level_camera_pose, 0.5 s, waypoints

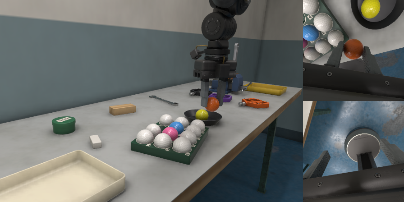R 431 29 500, 0 100 0, 100 0 9, 110. L 181 164 649, 0 100 0, 94 0 33, 41. Camera 258, 1 25 97, 100 -3 0
R608507375500600500600500509110 L545541412500600500594500533041

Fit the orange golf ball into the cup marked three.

R607507375500600500600500509110 L508541405500600500594500534030
